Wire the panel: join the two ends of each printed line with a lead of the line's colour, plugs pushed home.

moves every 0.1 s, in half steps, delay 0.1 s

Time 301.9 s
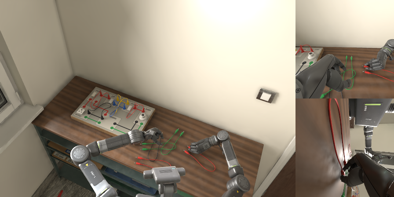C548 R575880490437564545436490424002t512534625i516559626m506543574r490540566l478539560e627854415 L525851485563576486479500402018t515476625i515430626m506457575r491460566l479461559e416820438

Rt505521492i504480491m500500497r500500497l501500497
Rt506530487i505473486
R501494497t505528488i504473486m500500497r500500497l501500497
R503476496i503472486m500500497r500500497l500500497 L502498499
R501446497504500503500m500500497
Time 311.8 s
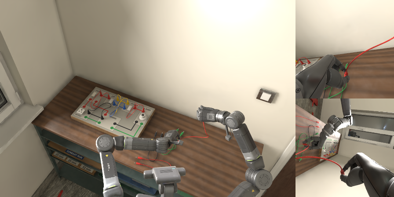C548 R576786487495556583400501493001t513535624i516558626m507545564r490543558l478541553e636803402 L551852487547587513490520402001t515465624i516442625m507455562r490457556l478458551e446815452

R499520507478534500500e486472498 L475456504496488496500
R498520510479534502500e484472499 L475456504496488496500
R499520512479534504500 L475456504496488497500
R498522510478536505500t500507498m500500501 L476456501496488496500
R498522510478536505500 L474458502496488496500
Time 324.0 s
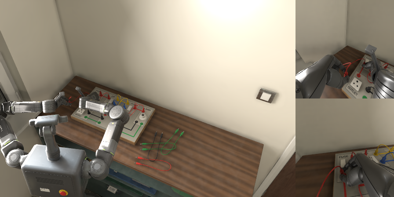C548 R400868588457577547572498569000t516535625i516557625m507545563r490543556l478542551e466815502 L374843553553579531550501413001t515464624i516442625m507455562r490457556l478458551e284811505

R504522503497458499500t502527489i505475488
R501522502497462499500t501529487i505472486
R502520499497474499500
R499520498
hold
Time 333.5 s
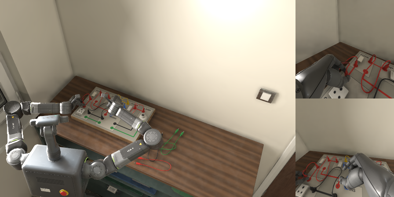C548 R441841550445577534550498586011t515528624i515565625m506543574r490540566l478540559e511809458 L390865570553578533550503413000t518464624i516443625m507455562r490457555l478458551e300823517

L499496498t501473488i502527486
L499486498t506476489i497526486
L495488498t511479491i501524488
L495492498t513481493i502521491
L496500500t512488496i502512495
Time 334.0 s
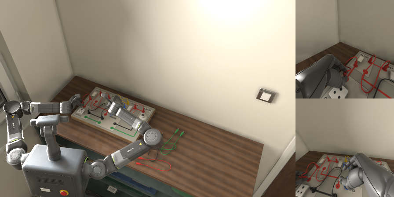C548 R441841551445577534550498586011t515528624i515565625m506543574r490540566l478540559e511809458 L390865570553578533550503413000t511463623i516443625m507455562r490457555l478458551e300822516

L497504499t508488496i501511496
L497506499
L499506498t501488497
hold
hold
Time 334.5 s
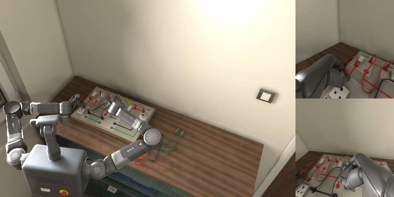C548 R441841550445577534550498586011t515528624i515565625m506543574r490540566l478540559e511809458 L390866571553578533550503413000t520464624i516442625m507455562r490457555l478458551e300823516

Lt498485495i502515495
Lt498483493i503517493
Lt499479491i504521491
L498498496t499477490i505524489
L498494496t499474488i505526487
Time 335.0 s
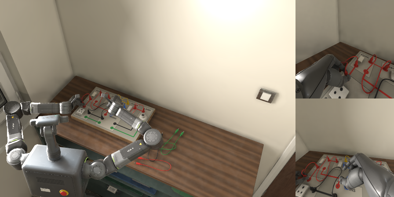C548 R441841550445577534550498586011t515528624i515565625m506543574r490540566l478540559e511809458 L390866571553578533550503413000t520463624i516443625m507455562r490457555l478458551e300823517

L500490496503500505500
L503490496507498514500t498479491i504522490e521482505
L503492496508500516500t497487495i502515494e522478504
L501496497505500511500t497490496i502512495e513488503
Lt499489496i502512496
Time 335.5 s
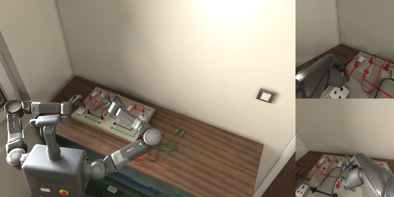C548 R441841550445577534550498586011t515528624i515565625m506543574r490540566l478540559e511808458 L390865570547581536550510414000t516464624i516443625m507455562r490457555l478458551e303820517

Lt500488496
hold
hold
hold
hold
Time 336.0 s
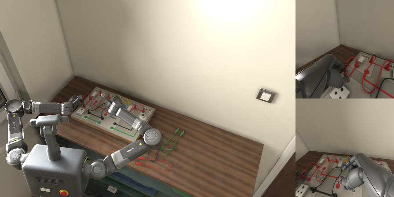C548 R441841550445577534550498586011t515528624i515565625m506543574r490540566l478540559e511808458 L390865570546581536550511414000t515464624i517443625m507455562r490457555l478458551e303820517

L496498497
hold
Lt503488496
hold
hold
L501496502493500495500
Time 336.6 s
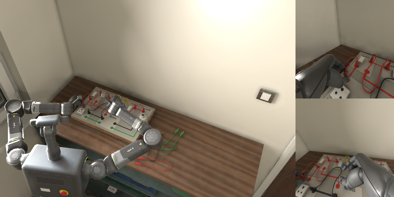C548 R441841550445577534550498586011t515528624i515565625m506543574r490540566l478540559e511808458 L390865570546581536550511414000t515464624i517443625m507455562r490457555l478458551e303820517

L504494504487500491500
L504494504
L501496502494500496500
hold
hold
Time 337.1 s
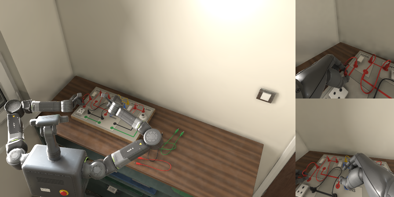C548 R441841551445577534550498586011t515528624i515565625m506543574r490540566l478540559e511808458 L391864571549581531550503413000t515464624i517443625m507455562r490457555l478458551e303821517

hold
L496500497
L496502497
L496504497
L498506496
L498506496
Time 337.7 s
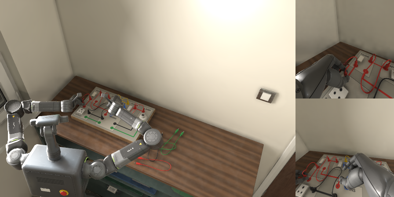C548 R441841550445577534550498586011t515528624i515565625m506543574r490540566l478540559e511808458 L390865571549581531550503413000t515464624i517443625m507455562r490457555l478458551e302821517

L499506498
L497504499
hold
hold
Lt503485495i501515494
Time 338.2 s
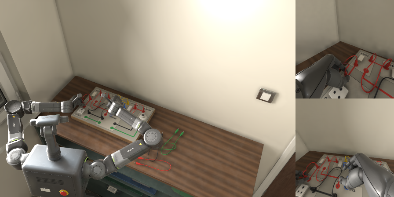C548 R441841550445577534550498586011t515528624i515565625m506543574r490540566l478540559e511808458 L390866571549581531550503413000t516464624i517443625m507455562r490457555l478458551e302822517

Lt503483494i502517493
L497502499500508500500t503479492i503521491
L497506499500522500500t503476490i504523489
L497508499t503474489i504526487
L498510496500496500500e508500503
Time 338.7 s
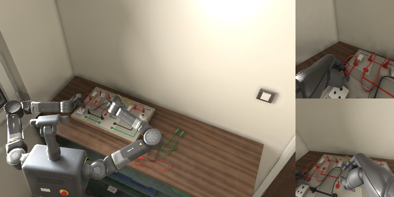C548 R441841550445577534550498586011t515528624i515565625m506543574r490540566l478540559e511808458 L390866571552581527543503410000t517463624i519444625m507455562r490457555l478458551e299823516

L500510496500472500500
L503510492500460500500i505525488
L503510492498458501500
L503510492498460501500
L502506495498468501500
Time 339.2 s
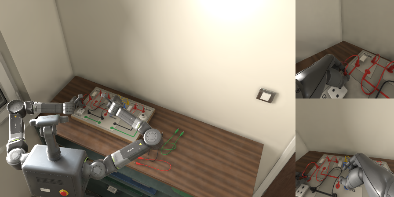C548 R441841551445577534550498586011t515528624i515565625m506543574r490540566l478540559e511808458 L390867571544581539562503422000t518463624i516444625m507455562r490457555l478458551e309823519

hold
hold
hold
L498502496
L499498498t501481492i504519491
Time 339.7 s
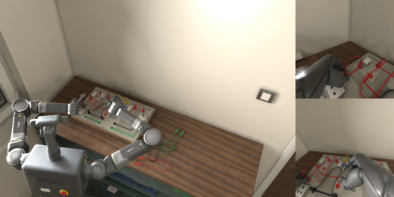C548 R441841550445577534550498586011t515528624i515565625m506543574r490540566l478540559e511808458 L390867571540581543570503429000t518463624i516444625m507455562r490457555l478458551e312823520

Lt500493498i501507498
Lt500501500i500499500
Lt500501500i500499500
Lt500501500i500499500
Lt500502500i500499500
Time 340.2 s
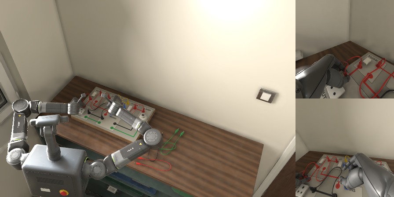C548 R441841550445577534550498586011t515528624i515565625m506543574r490540566l478540559e511808458 L390867571540581542570503429001t517465624i516441625m507455562r490457555l478458551e312823520

Lt500503500i499497500
hold
hold
Lt499502500i500499500m500501505r500502504l501502503
Li500499500m500501504l500501503
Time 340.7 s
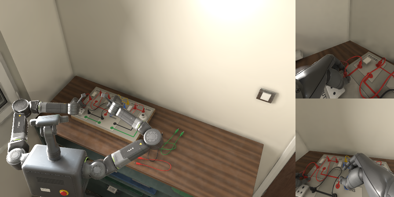C548 R441841550445577534550498586011t515528624i515565625m506543574r490540566l478540559e511808458 L391868570540581542570503429006t517468624i515438625m507455562r490457556l478458551e312823520

Lt498501500m500501507r500502507l501502506
L496496497r500500504l500501503
L496484496t499501500r500500502l501502503e499486498
L494472496m499500502r500500502l501501503
L494474496m499500502
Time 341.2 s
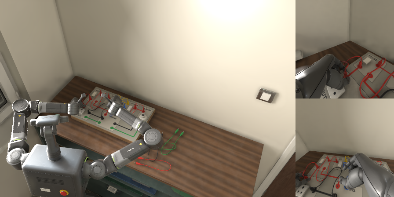C548 R441841551445577534550498586011t515528624i515565625m506543574r490540566l478540559e511809458 L390866570540581543570503429007t515469624i515437625m507457570r490459562l478461557e312821520

L495486498500498500500m500500502r500500502
Lm500500502r500500502
Lm500500502l500500501
Lr500501501
Lm500499502
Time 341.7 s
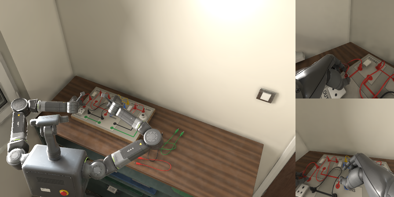C548 R441841550445577534550498586011t515528624i515565625m506543574r490540566l478540559e511809458 L390864570539581543571503429008t515470624i515437625m506457574r490460566l479461560e312820519

hold
L498498496
Lt500498500i500502500
L496498497t499496500i500505500
L496498497
Lt500496500i501505500
Lt500496500
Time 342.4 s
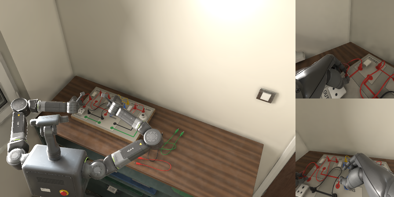C548 R441841550445577534550498586011t515528624i515565625m506543574r490540566l478540559e511809458 L390864570539581543571503429002t515466624i516442626m506456575r490460566l479461560e311820519

Lt501496499i501504499m500500499
Lt501490497i501511496m500500497r500500498l500499498
Lt501487495i502514494r500500497l501500497
Lt500492497i501509497m500500497l501500497
L499504498t500494499i501505499m500500497r500500497l501500497
L502506499500498500500t500495499m500500497
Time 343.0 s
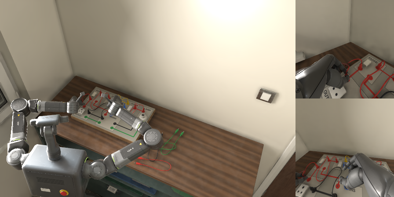C548 R441841550445577534550498586011t515528624i515565625m506543574r490540566l478540559e511809458 L390864570539581543571503429000t515463624i516445625m506456571r491460563l479461557e311820519

L502512499500490500500r499499498l500499499
L501516497500482500500
L499520498500496500500t499494498
L497524499498516501500
L494524501496530502500
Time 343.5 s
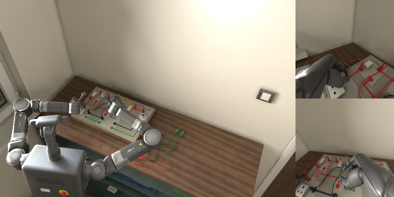C548 R441841550445576534550498586011t515528624i515565625m506543574r490540566l478540559e511809458 L390864570538580546574503433000t517464624i517445625m506456569r490459561l479460555e313821520

L493526499496530502500e464506491
L496524497496508502500t498494498i500505498
L500524496496486502500t498494498
L504518496498482501500
hold
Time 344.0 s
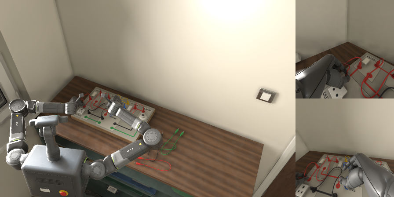C548 R440841550445577534550498586011t515528624i515565625m506543574r490540566l478540559e511808458 L390866570541581543569503428000t517464624i517445625m506456569r490459561l479460555e311821520

Lr500500501
Lm500500501l500500501
hold
L498512496
L499504498500500500500
L499498498t499497499i500503499
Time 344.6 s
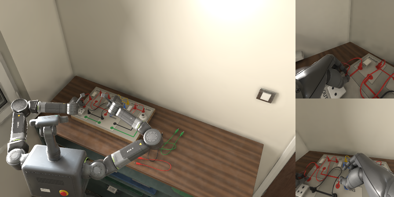C548 R441841550445577534550498586011t515528624i515565625m506543574r490540566l478540559e511808458 L390865570540580544570504429000t517464624i516445625m506456570r490459562l478460556e311821520

Lt501500500i501500500
Lt500501500i500499500
Lt501502500i500498500
Lt500502500i499498500
Lt500503500i499497500
Li499496500
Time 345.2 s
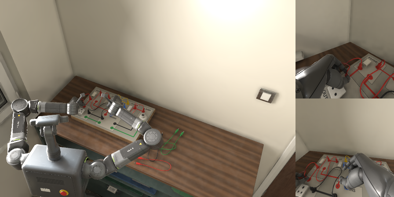C548 R441841550445577534550498586011t515528624i515565625m506543574r490540566l478540559e511808458 L390865570540580544570504429002t517466624i516443625m506456570r490459562l478460556e311821520

Lt500501500
hold
Li500498500m500500501r500500501l500500501
L495490494t499506500i500493500m500500502r500500502l500500502
L487476487t498511501i499488501m500501503l500501502
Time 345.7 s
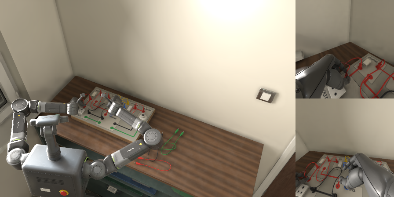C548 R441841550445577534550498586011t515528624i515565625m506543574r490540566l478540559e511808458 L390865570540580544570504429007t517469624i516438625m506456571r490459563l478460557e311821520

L478458478m500501503r500500502l501501502
L470444468t499507500m500500502r500500502e470468486
L468432462i500498500l501500501e464462482
L464424460r500500501l500500501e462458479
R505496511t500496500i499505500 L470430468497508504500t500494500i500506500
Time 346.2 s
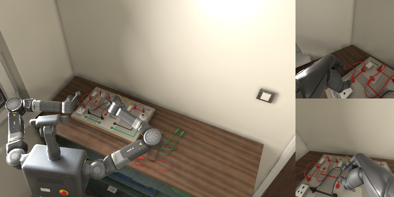C548 R441841550445577534550498586011t515528624i515565625m506543574r490540566l478540559e511808458 L384852563540580544570504429022t515479624i515427626m507456574r490459565l479461559e304814516

R516490532500496500500e492494511 L483448484493520508500t500495500
R530488555498494501500i500504500e490494516 L498468501489530514500t500495500i500506500
R538490571498492501500e488498524 L505476511488534517500i500504499
R539494574498494501500e488504529 L511480513488536517500t500491498i501511497m500500499r500500499l501500499
R540494571500494500500e485504532 L513480513491536518500t500501500i500501500m500500501r500500501l501500500
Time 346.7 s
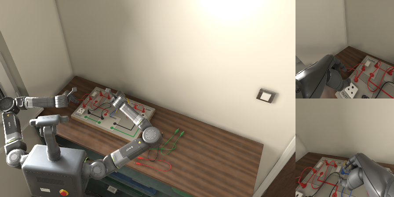C548 R448840563443577530546499589017t515524624i515570625m506543574r490540566l478540559e509808462 L383844562539587529553504415010t515472624i515437625m507456574r490459565l479461559e299809513

R529494553e488502524 L515482512491536518500t500495499i501505499m500500499r500500499l500500499
R515494526502498499500 L517486512494534519500t499502501i499495501m500500501r500500501l500500501
R503498505 L517488512494534519500t500501501
L518488513496536520500i499495501
L518488513496536520500
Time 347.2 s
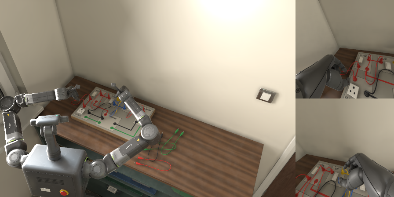C548 R452839570443577529544499590017t515524624i515570625m506543574r490540566l478540559e508808465 L387841565531594513525505403011t515472624i515435625m507456574r490460566l479461560e302807513

L516492514497536521500
L518492513499534521500
L518492513499534521500
L520492512501536520500e526492507
L520494512504536521500e525492505
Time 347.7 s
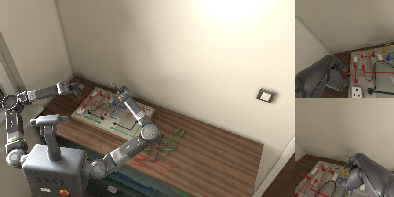C548 R452839570443577529545499590017t515524624i515570625m506543574r490540566l478540559e508808465 L391840568517599505495506400012t515472625i515435625m507456574r490460566l479461560e307806515

L518494513505534520500e525494505
L519494511505534520500e526498507
L519494511505534520500e523500506
L519494511507536519500e526502507
L519494511509536518500e523500506
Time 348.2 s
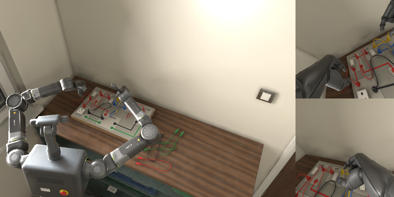C548 R452839570443577529545499590017t515524624i515570625m506543574r490540566l478540559e508808465 L395839572502600506466507406012t515472625i515435625m507456574r490460566l479461560e313805516

L519496511509536518500
L513498509510528515500
hold
hold
L496498497500500500500
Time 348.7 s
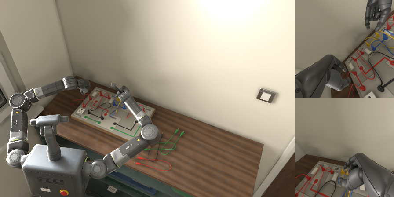C548 R452839570443577529545499590017t515524624i515570625m506543574r490540566l478540559e508808465 L398839574493599513449507415012t515472625i515435625m507456574r490460566l479461560e316805516

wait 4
R496498500
hold
hold
hold
B500500499
B500500491
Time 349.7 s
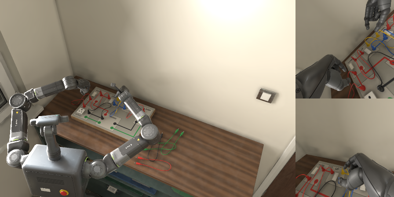C548 R451839570443577529545499590017t515524624i515570625m506543574r490540566l478540559e508808465 L398839574493599512449507415012t515472625i515435625m507456574r490460566l479461560e316805516

B500500475
B500500456
B500500441
B500500433
B500500430
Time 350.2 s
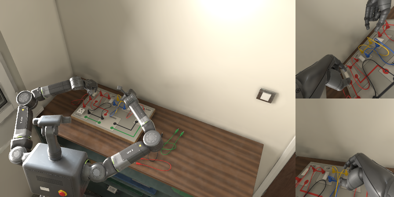C548 R471839560447577537556499583017t515524624i515570625m506543574r490540566l478540559e514808445 L419839570495599513438507422012t515472625i515435625m507456574r490460566l479461560e332805526

B500500433
B500500443
B500500457
B500500474
B500498491
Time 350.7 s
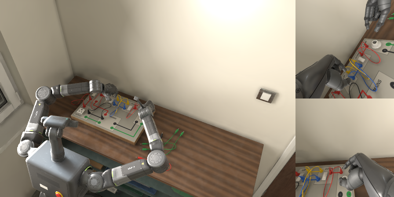C548 R497839539456577547571499570017t515524624i515570625m506543574r490540566l478540559e516808421 L449839560498599514423507436012t515472625i515435625m507456574r490460566l479461560e353805533

B500493500
B500485502
B499475500
B499467500
B499459500
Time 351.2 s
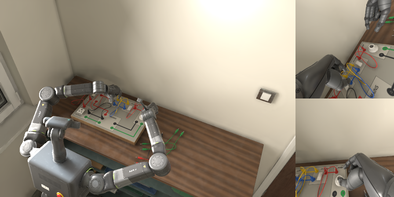C548 R503839536456577546572499570017t515524624i515570625m506543574r490540566l478540559e524808416 L455839557498599514423507436012t515472625i515435625m507456574r490460566l479461560e361805529

B499452500
B499446500
R499498498 B499441500
B499437500
B498434500
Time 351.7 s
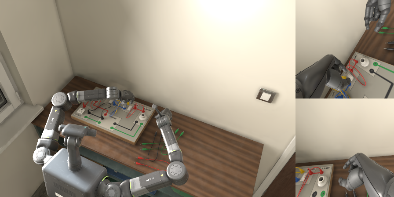C548 R527839523456577547572499570017t515524624i515570625m506543574r490540566l478540559e549808404 L479839544498599514423507436012t515472625i515435625m507456574r490460566l479461560e385805516

B498432500
B498431500
B499433500
B499434500
B499438500
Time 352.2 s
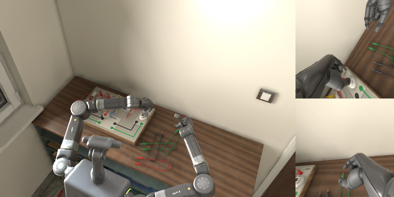C548 R558839507456577547572499570017t515524624i515570625m506543574r490540566l478540559e579808388 L509839528498599514423507436012t515472625i515435625m507456574r490460566l479461560e416805500

B498442500
B498448501
B499454500
B499461500
B499469500
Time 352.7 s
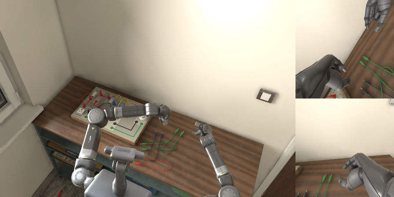C548 R582839494456577547572499570017t515524624i515570625m506543574r490540566l478540559e602808376 L533839515498599514423507436012t515472625i515435625m507456574r490460566l479461560e438805488

B500478500
B500487500
hold
hold
hold
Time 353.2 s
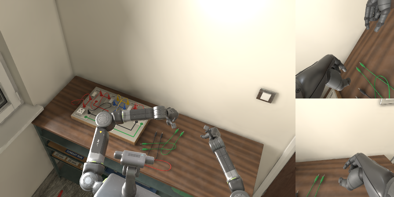C548 R589839490456577547572499570017t515524624i515570625m506543574r490540566l478540559e607808373 L541839511498599514423507436012t515472625i515435625m507456574r490460566l479461560e443806485

hold
hold
hold
hold
hold
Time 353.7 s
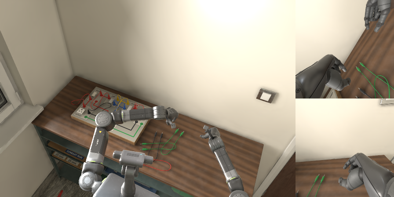C548 R589839490456577547572499570017t515524624i515570625m506543574r490540566l478540559e608808373 L541839511498599514423507436012t515472625i515435625m507456574r490460566l479461560e444805485

R527504527500496500500 L510502502506514504500
R558512554500492500500 L524508504513528509500
R578526571498492501500 L534514505519536511500
R571534565498492501500 L533516508519536511500
R551544548500494500500 L528516506520536508500
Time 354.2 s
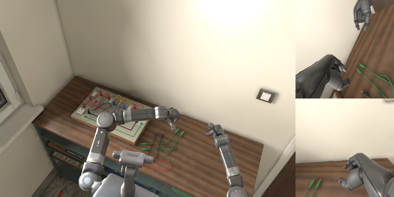C548 R600843500453577544568500573017t515524624i515570625m506543574r490540566l478540559e606813383 L545841513496597523413508451012t515472625i515435625m507456574r490460566l479461560e448808485

R532546529502496499500e496532536 L527514504521538507500
R515534512e497518521 L526518503523538506500
L524522504522538504500
L521526503521536503500
L520528504521536503500e500520504
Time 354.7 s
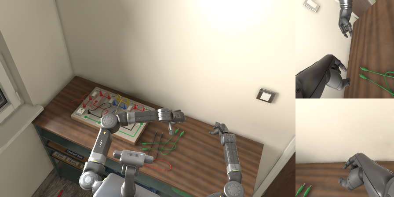C548 R607851505452577543567500575017t515524624i515570625m506543574r490540566l478540559e606817387 L552846515500592540402508481012t515472625i515435625m507456574r490460566l479461560e450812485

L518528504522536500500
L515528504521538498500
L513532503521536498500
L511532504522536495500
L510536502521536494500
